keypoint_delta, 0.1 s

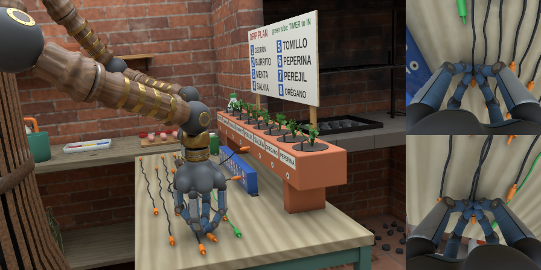R -36 415 863, -2 100 1, 97 2 -26, 10, tips 0 -16 178, 12 0 177, 0 13 177, -13 0 177. L -65 416 1434, 0 100 0, -66 0 -75, 15, tips 0 17 179, 18 0 179, 0 -17 179, -17 0 179. Base. Camera 434, -2 20 98, 100 9 0

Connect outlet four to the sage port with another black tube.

R501505499513501497494500502t500507496i491500495m500490495r510500495 L500504500504499505494499494t500496498i494500497m500506497r506500497 B500500500
